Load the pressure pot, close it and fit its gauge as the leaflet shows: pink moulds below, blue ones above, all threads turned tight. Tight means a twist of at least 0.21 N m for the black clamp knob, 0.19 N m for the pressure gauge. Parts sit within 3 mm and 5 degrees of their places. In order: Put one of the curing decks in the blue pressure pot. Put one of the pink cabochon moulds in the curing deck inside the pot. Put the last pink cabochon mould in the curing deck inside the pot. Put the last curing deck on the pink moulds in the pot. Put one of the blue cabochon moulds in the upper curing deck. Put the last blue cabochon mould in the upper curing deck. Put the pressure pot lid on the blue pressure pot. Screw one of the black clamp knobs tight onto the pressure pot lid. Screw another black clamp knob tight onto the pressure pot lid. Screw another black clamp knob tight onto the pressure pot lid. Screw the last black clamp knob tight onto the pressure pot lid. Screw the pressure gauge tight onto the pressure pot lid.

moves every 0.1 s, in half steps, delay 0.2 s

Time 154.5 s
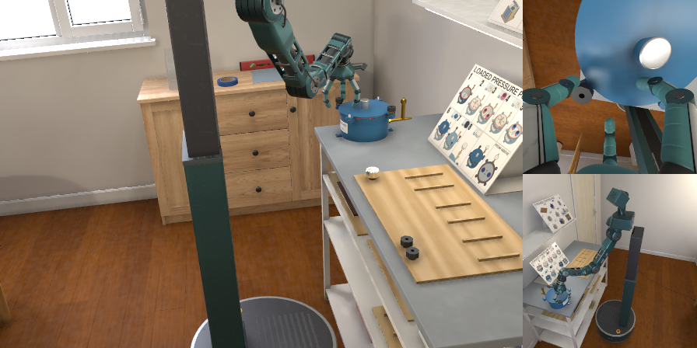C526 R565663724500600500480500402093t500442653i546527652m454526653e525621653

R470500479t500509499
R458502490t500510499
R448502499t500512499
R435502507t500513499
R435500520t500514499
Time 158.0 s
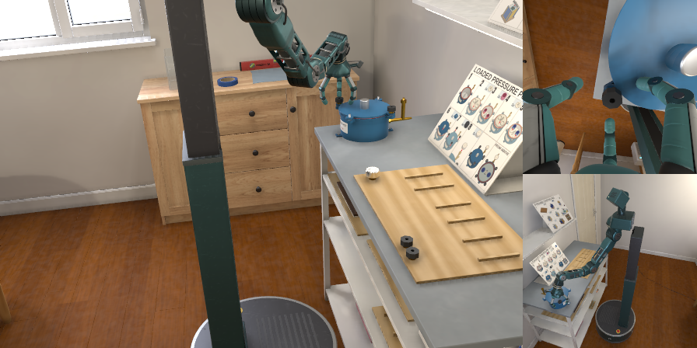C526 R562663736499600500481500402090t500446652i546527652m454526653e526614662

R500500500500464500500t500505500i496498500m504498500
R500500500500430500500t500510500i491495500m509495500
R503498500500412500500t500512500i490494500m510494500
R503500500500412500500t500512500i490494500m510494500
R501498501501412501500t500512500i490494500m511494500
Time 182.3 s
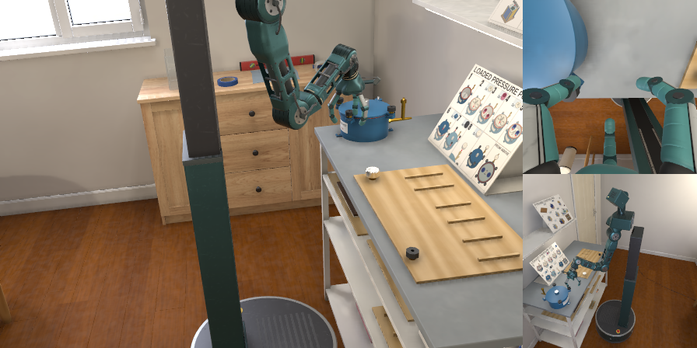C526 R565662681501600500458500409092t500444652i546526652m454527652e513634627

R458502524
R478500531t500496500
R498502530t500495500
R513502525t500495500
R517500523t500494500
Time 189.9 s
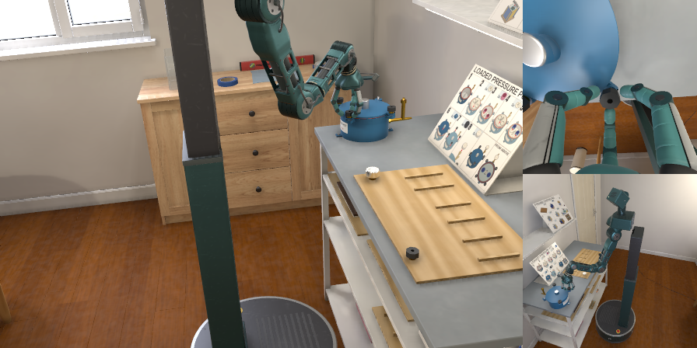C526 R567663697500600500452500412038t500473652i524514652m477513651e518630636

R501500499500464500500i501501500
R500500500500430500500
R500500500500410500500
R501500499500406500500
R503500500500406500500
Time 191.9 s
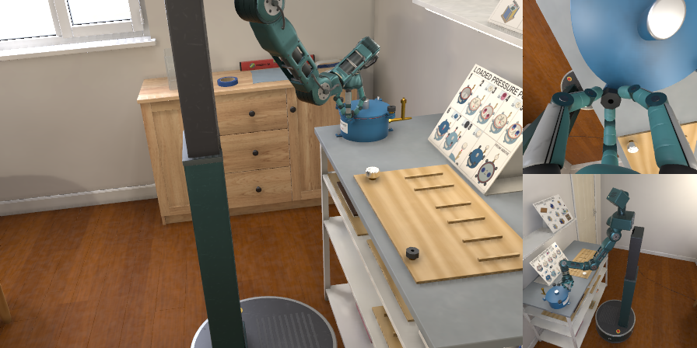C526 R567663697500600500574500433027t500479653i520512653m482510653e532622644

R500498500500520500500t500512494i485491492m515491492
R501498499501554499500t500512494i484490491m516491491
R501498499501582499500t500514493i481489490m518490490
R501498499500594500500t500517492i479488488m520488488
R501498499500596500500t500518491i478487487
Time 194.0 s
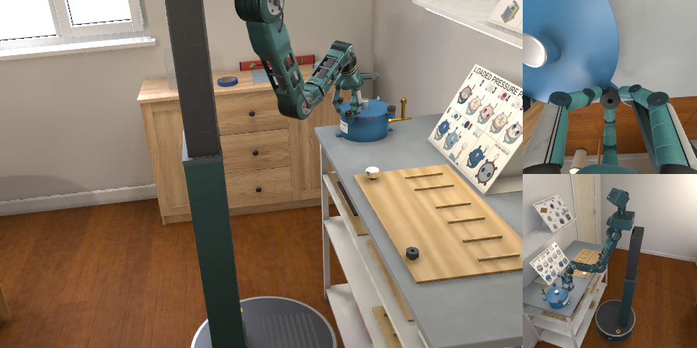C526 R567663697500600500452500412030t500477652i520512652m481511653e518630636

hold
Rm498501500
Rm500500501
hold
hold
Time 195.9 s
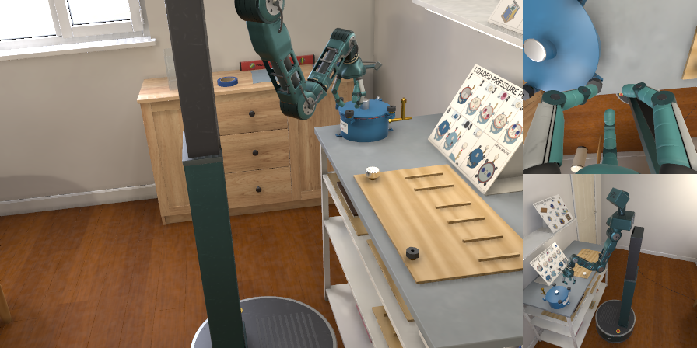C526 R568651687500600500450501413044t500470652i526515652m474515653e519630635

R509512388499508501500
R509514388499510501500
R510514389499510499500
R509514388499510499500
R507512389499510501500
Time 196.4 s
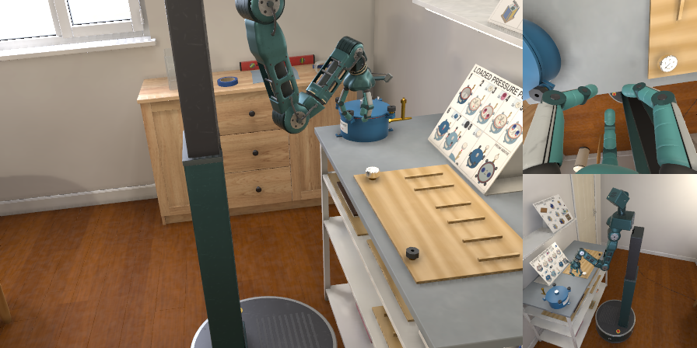C526 R570653657500600501444500417044t500470652i526515652m474515653e513634621

R509512388499510501500
R510514389497510500500
R510514389497510500500
R509514390499510499500
R509512388499512499500
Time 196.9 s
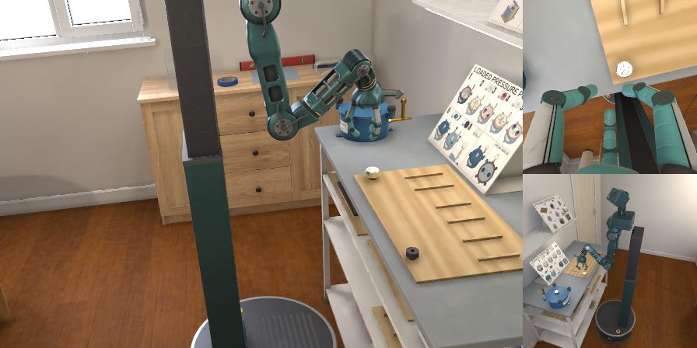C526 R571656628500600501437500423044t500470652i526515652m474515653e506636613

R507514386499512501500
R510512386499512501500
R510512389497510500500
R509514388497510500500
R509514388497512500500
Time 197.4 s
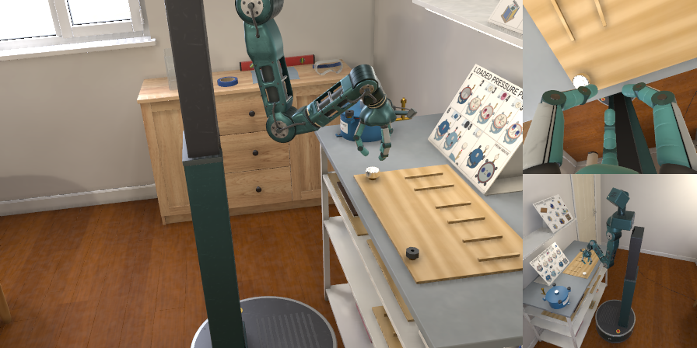C526 R573659598500600501429501430044t500470652i526515652m474515653e508636608

R509512388500512500500
R509512388500510500500
R510512389497510500500
R510512389497510500500
R509512388497510500500
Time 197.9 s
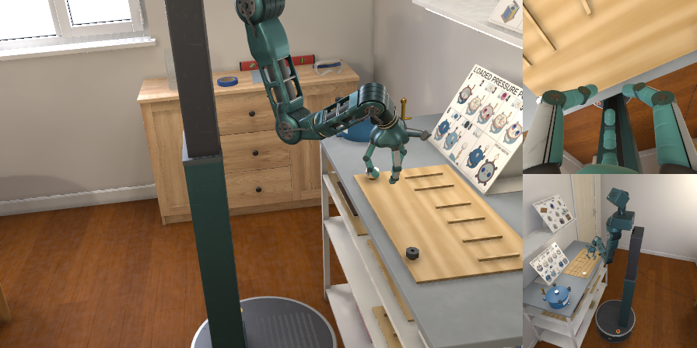C526 R575663569500600501423501437044t500470652i526515652m474515653e515633598

R509512388499508499500
R507512389499508499500
R507512389500508500500
R509514390499508501500
R509516399497506500500
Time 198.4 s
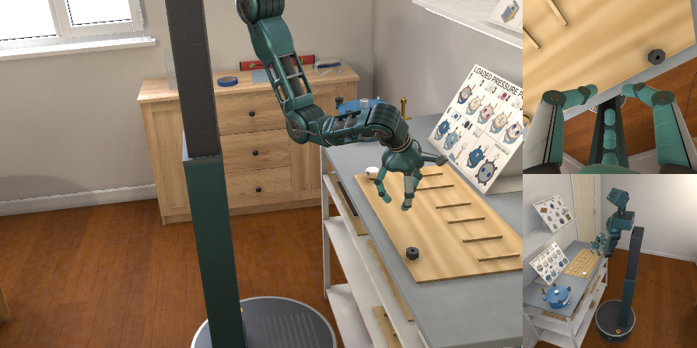C526 R577666540500600501418500443044t500470652i526515652m474515653e522626581

R507518413499506499500
R503520433
R503520454
R501514477
hold
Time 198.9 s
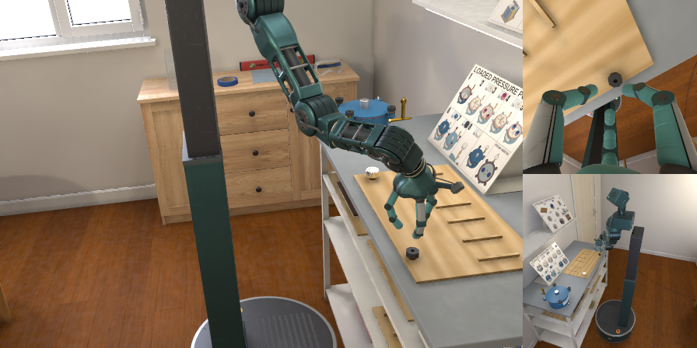C526 R578671517500600501415500447044t500470652i526515652m474515653e527614564

hold
hold
hold
hold
hold
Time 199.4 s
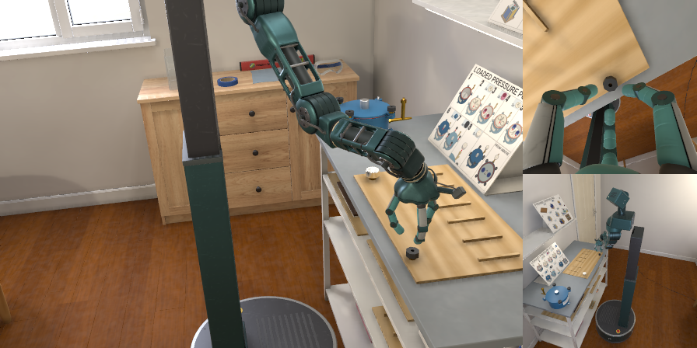C526 R578672515500600500415500447044t500470652i526515652m474515653e528612562

R503500500
hold
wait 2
R497520500
R496540502
R496554502
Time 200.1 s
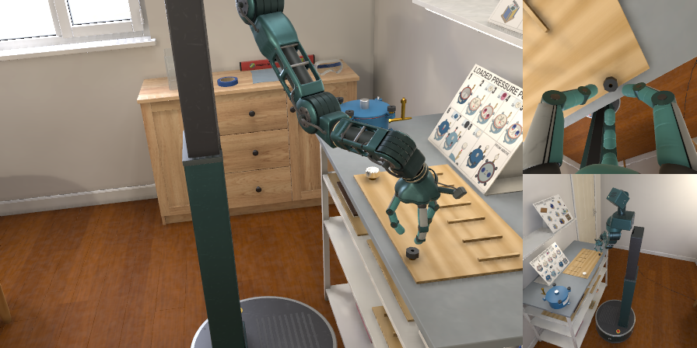C526 R578672515500600500415500447044t500470652i526515652m474515653e528612562

R499554499
R499548499
R500536500
R500518500
hold
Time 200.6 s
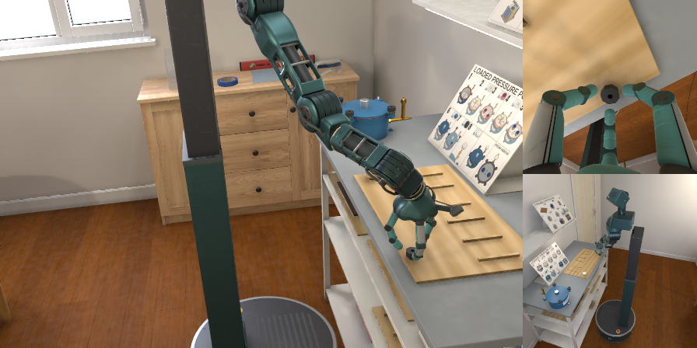C526 R578684515500600501415500447044t500470652i526515652m474515653e529610560

hold
hold
Rt500505500i496498500m505497500
Rt500511500i491495500m510494500
Rt500511500i490494500m511494500
Rt500501500i498499500m503498499
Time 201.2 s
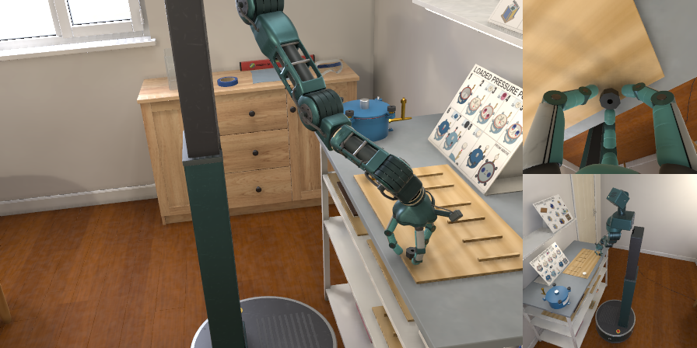C526 R578687515500600500415500447039t500473652i524514652m476514653e530609559

Rt500505497i492496496m508496496
Rt500511494i486492492m514492492
R500492503t500510496i487493494m512493494
R500474506
R501456517i489493495
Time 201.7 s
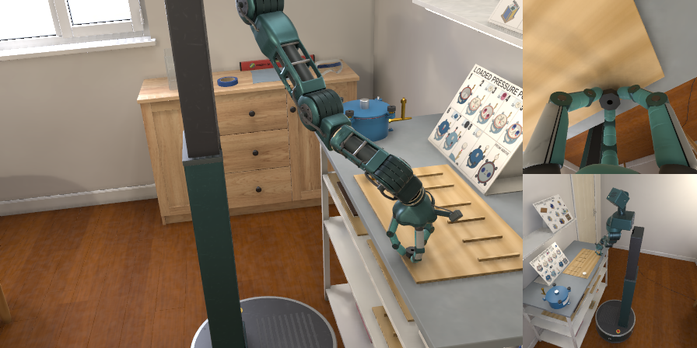C526 R578686515500600500415500447026t500479651i519511651m483510652e529609559

R502442534m510494495
R502432552t500510496i488493494m511493494
R501426565t500512495i486491493m513492493
R500424575t500513494i485490492m515491492
R501424578t500514494i484490491m516490491
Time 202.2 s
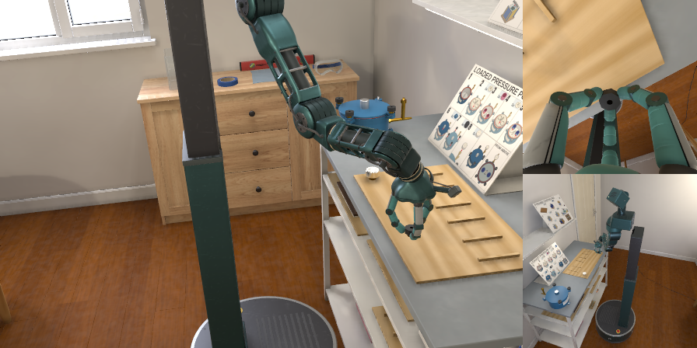C526 R578673523500600500415500447025t500479652i519511652m483510652e527617567

R502430576i484490491m516490491
R503438569501502501500i484490491m515490491
R501452559
R501470547
R501486533i484489492m515490492
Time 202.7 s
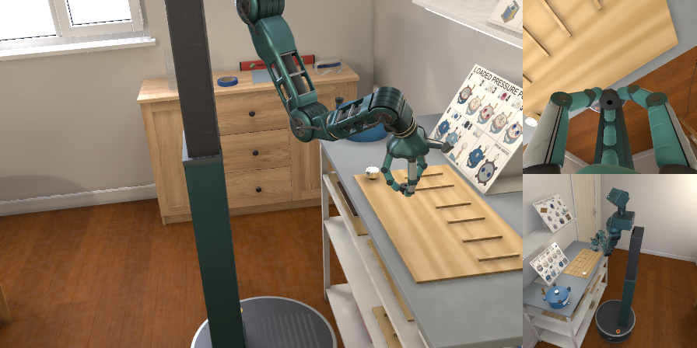C526 R579655542500600500415500448025t500479652i518511651m483510651e525624578

Rt500509496i490492495m509494495
Ri490492495m509493495
Ri490492495m509493496
Ri490492495m510493495
Ri490492495m510493495
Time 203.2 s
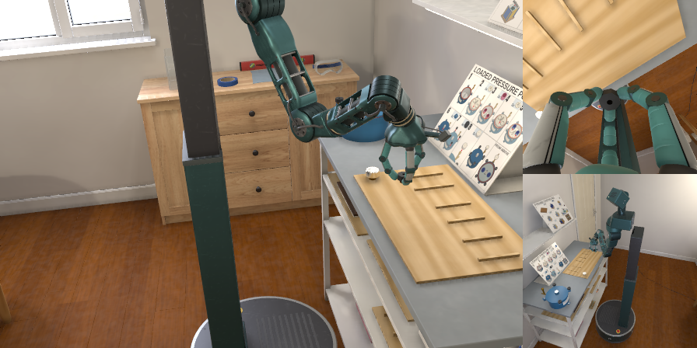C526 R579652548500600500415500448025t500479652i519511652m483510651e525625582

Ri490492495m510493495
Ri490492495m510493495 B500500504
Ri490492495m510493495 B500500510
Ri490492495m509493495 B500500517
Ri490492495m509493495 B500500524
R500500503i490491495m509493495 B500500532
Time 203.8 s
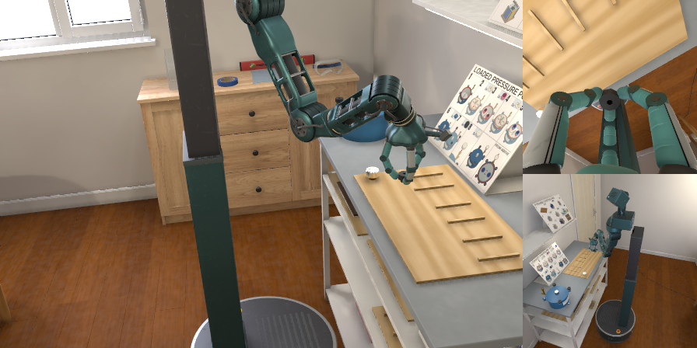C526 R580652549500600500416500446026t500479652i519511652m482510652e525625582

Ri490491494m509493495 B500500539
Ri490491494m509493495 B500500545
R501500501i490491494m509493495 B500500550
R501500501500498500500i490491495m509492496 B500500556
Ri490491495m509492496 B500500561
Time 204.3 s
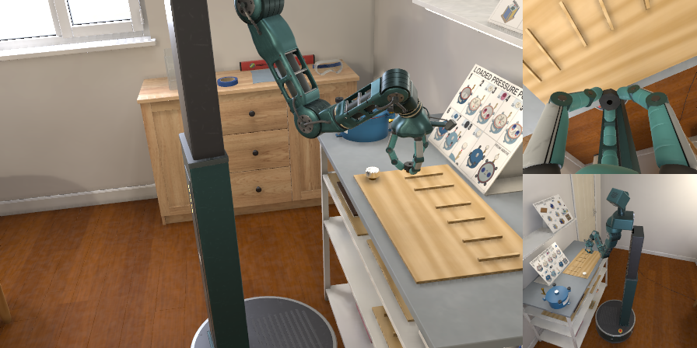C526 R587652564500600500423500436025t500479652i519511651m483510652e528625588

Ri490491495m509492496 B500500567
Ri490491495m509492495 B500500571
Ri490491495m509492495 B500500575
R499498501i490491495m509492495 B500500579
Ri490491494m509492495 B500500582
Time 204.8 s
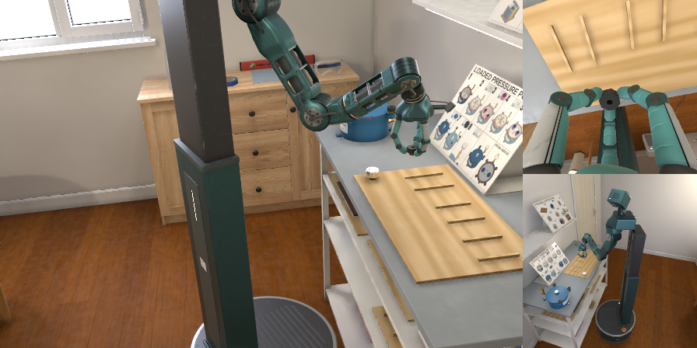C526 R595652591500600500441500419026t500479652i519511652m483510652e532625600

Ri490490494m509492495 B500500585
Ri490490494m509492495 B500500587
Rt500510496i491491495m509492495 B500500588
Ri491490495m509492495 B500500588
R500500500i491490495m509492495 B500500589
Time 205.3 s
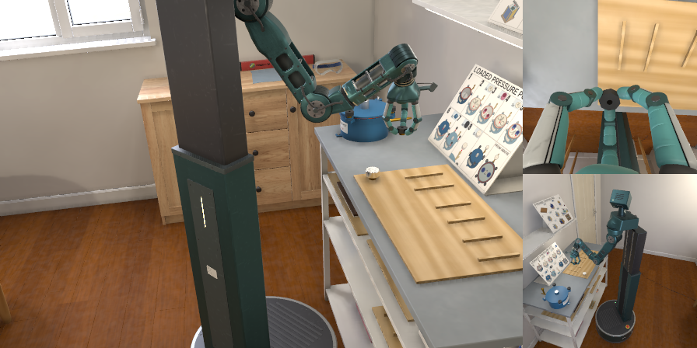C526 R595652627500600500468500405025t500479652i519511652m483510652e532625617

Ri491490495m508492495 B500500589
Ri491490495m508492495 B500500588
Ri491490494m508492495 B500500586
Ri491490494m508492495 B500500584
Ri491490494m508492495 B500500580
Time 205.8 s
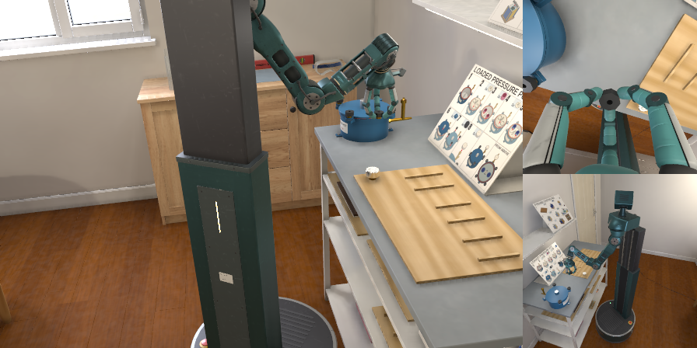C526 R584652664500600500500500400025t500479652i519511652m483510652e527625634

Ri491490495m508492496 B500500578
Ri491490495m508492496 B500500573
Ri491490495m508492496 B500500570
Ri491490495m508492496 B500500564
Ri491490495m508492496 B500500559
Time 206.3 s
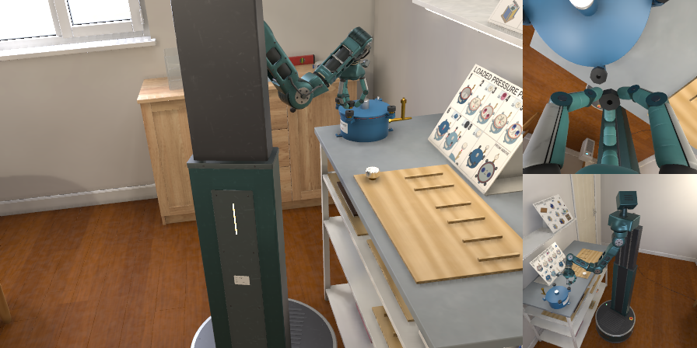C526 R565652692500600500528500404026t500479652i519511651m482510652e518625648

Rt500510495i491490495m508492495 B500500553
Ri491490495m508492495 B500500547
R501500499i491490495m508492496 B500500541
Ri491490495m508492496 B500500535
Ri491490495m508492496 B500500527
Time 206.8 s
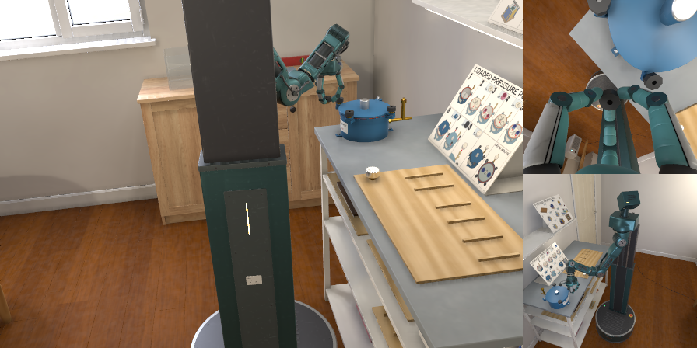C526 R547652707500600500546500411025t500479651i519511651m482510652e510625656

Ri491490495m508492496 B500500520
Ri491490495m508492496 B500500513
R501500499i491490495m508492496 B500500507
Ri491490495m508492496 B505500502
Ri491490495m508492496 B514500500
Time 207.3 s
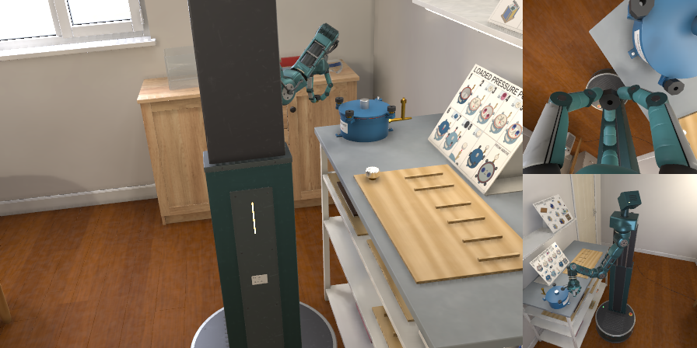C526 R539652713500600500553500415026t500479651i519511651m482510652e505625658

Ri491490495m508492496 B527500499
Ri491490495m508492496 B538500499
Ri491490495m508492496 B549500500
Ri491490495m508492495 B557500500
Ri491490495m508492495 B563500500
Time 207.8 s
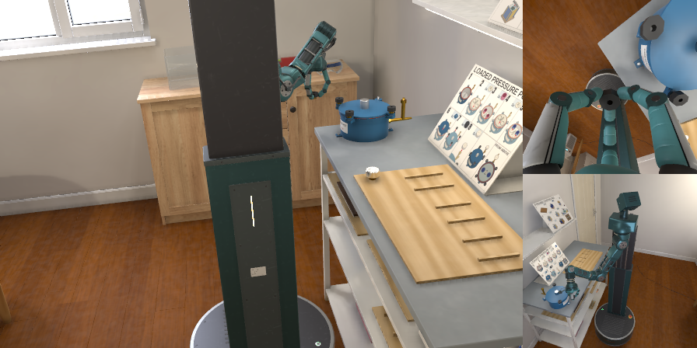C526 R538652724500600500553500415026t500479651i519511651m482510652e504625668

Rt500511496i491490495m508492496 B566500500
Ri491490495m507492496 B568500500
Ri491490495m507492496 B567500500
Ri491490494m507491495 B565500500
Ri491490495m507491495 B559500500
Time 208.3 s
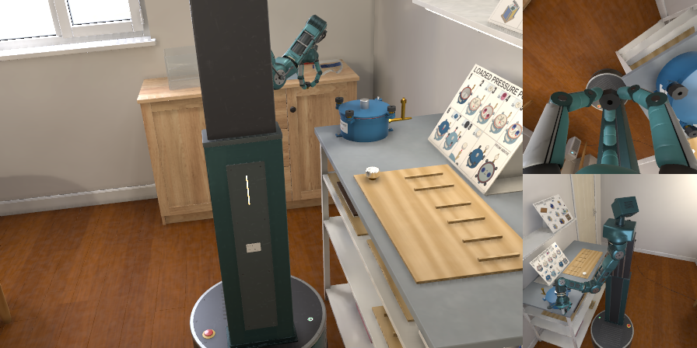C526 R533652758500600500553500415026t500479652i519511651m482510652e500625700

Rt500511495i491490495m507491496 B551500500
Ri492490495m507492496 B541500500
Ri492490495m507492496 B530500500
Ri492490495m507491496 B518500500
Ri492489495m507491496 B507500499
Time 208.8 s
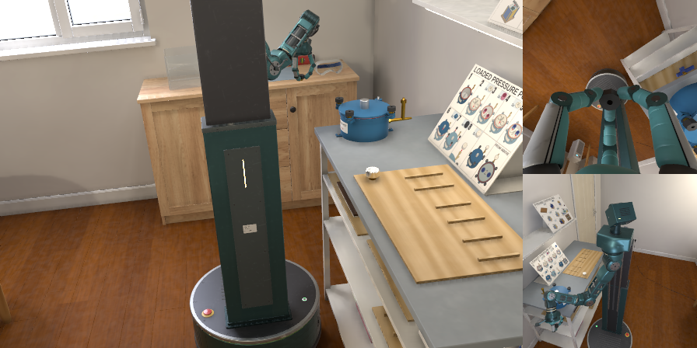C526 R530653785500600499553500415026t500479652i519511651m482510652e497625729

Ri492489495m507491496 B501500493
Ri492489495m507491496 B499500482
Ri492489495m507491496 B500500469
R503500500500502500500i492489495m507491496 B500500457
Ri492489495m507491496 B500500448
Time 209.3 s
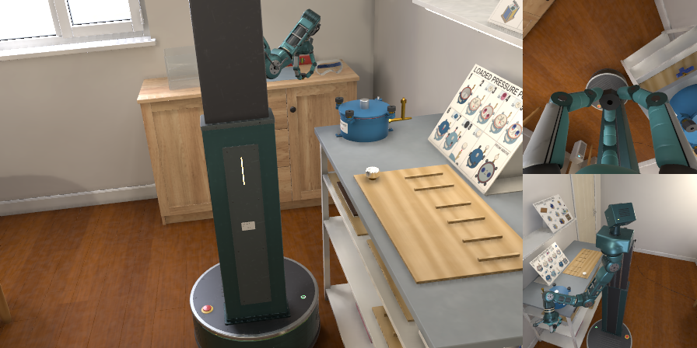C526 R533652785500600500550500414026t500479652i519511651m482510652e497625733

Ri492489495m507491496 B500500439
Ri492489495m507491496 B500500432
Ri492489495m507491496 B500500425
R501500499i492489495m507491496 B500500421
Ri492489495m507491496 B500500418
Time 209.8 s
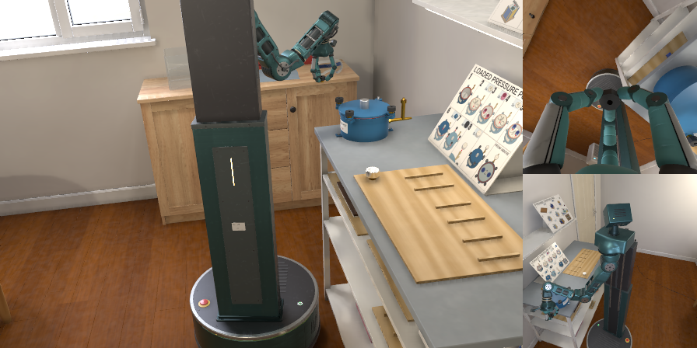C526 R553652769500600500530500405026t500479652i519511651m482510652e506625726

Ri492489495m507491496 B500500418
Ri492489495m507491496 B500500419
Ri492489495m507491496 B500500422
Ri492489495m507491496 B500500426
Ri492489495m507491496 B500500432
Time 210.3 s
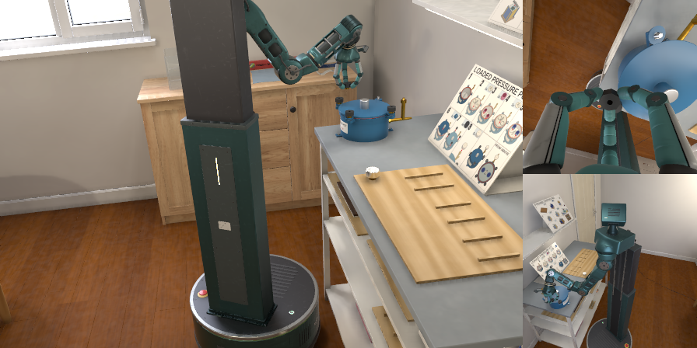C526 R573652741500600500502500400026t500479652i519511651m482510652e516625713

Ri492489495m507491496 B500500441
Ri492489495m507491496 B500500451
Ri492489495m507491496 B500500461
R499498501i492489495m506491496 B500500471
Ri492489495m506491496 B500500483
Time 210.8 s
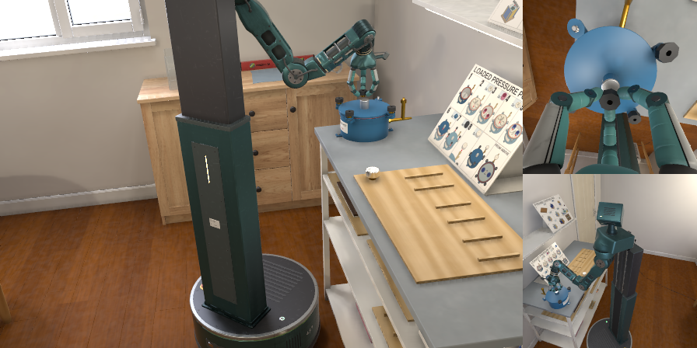C526 R583652717500600500480500402026t500479652i519511651m482510652e521625701

R499500504i492489495m506491496
Ri492489495m506491496
Ri492489495m506491496
Rt500512495i492489495m506491496
Ri492489495m506491496
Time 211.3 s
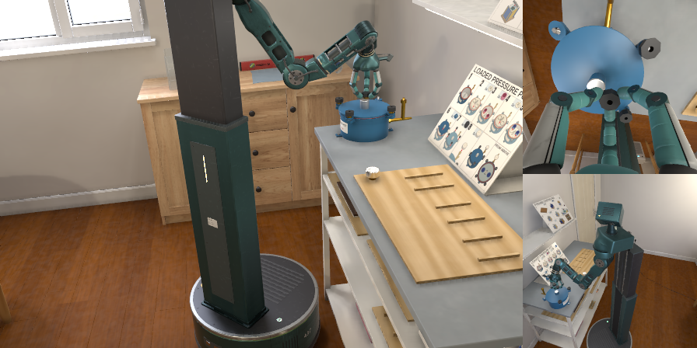C526 R584652712500600500476500403026t500479652i519511651m482510652e522625698

Ri492489495m506491496
Ri492489495m506491496
Ri492489495m506491496
Ri492489495m506491496
Ri492489495m506491496
R501500501i492489495m506491496
R510498519500492500500i492489495m506491496
R522494541500482500500i492489495m506491496
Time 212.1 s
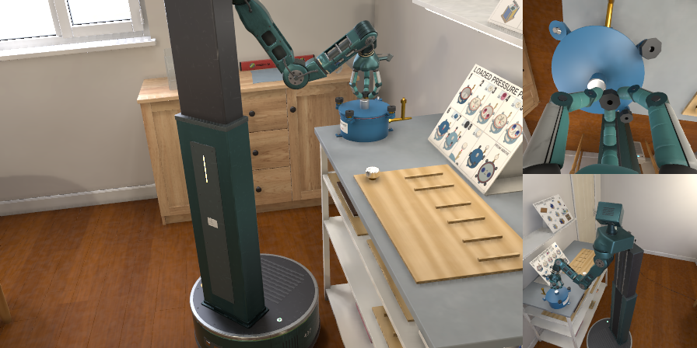C526 R584652712500600500476500403025t500479652i519511651m482510652e522625699

R530492556500472500500t500512494i492489495m506491496
R535494560500466500500i492489495m506491496
R533496559501462499500i492489495m506491496
R532494558501460499500i492489495m506491496
R530496556500462500500i492489495m506491496
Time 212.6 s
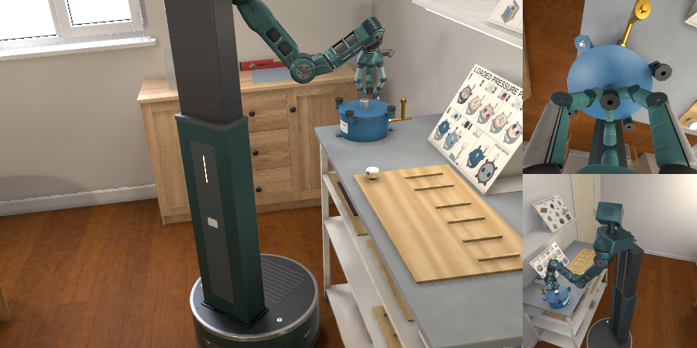C526 R590651722499600500493500400025t500480651i519511651m482510652e529621703

R532498560500464500500i492489495m506491496
R530504553501470499500i491488494m507491495
R525510544501478499500i491488494m507491495
R514510526501488499500i492489495m506491496
Ri492489495m506491497
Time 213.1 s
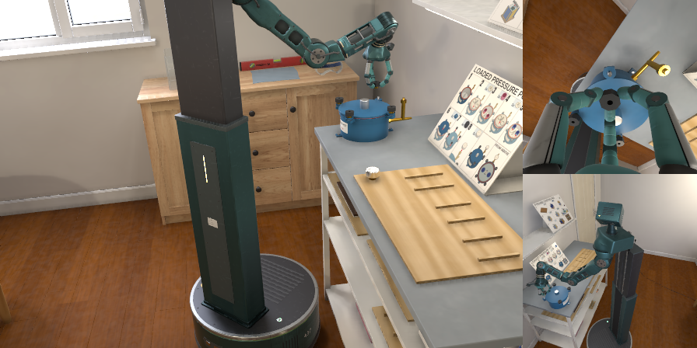C526 R598651737500600500526500403025t500479651i519511651m482510652e540611710

Ri492489495m506491497
Ri492489495m506491497
Ri492489495m506491496
Ri492489495m506491496
R500504500i492489495m506491496
